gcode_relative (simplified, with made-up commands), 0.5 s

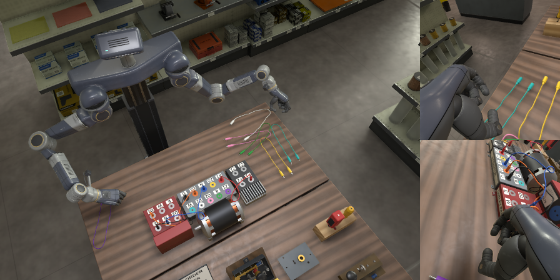R 375 -323 115, -15 7 -99, 41 91 1, 12, tips 17 28 106, 17 67 107, 6 43 74, -10 40 66, -21 39 60. L 397 623 202, 35 -29 -89, -64 -76 0, 14, tips 17 -26 107, 17 -68 108, 6 -43 74, -10 -40 66, -21 -39 59. Base. Camera 1181 -140 1587, -50 22 -84, 48 88 -5

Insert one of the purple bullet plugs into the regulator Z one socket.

T1 G91 G1 X-15.2 Y-58.2 Z-75.6 A6.4 B13.9 C1.7 S12.2
T2 G91 G1 X0.2 Y-0.3 Z0.1 A0.0 B0.0 C0.0 S14.7
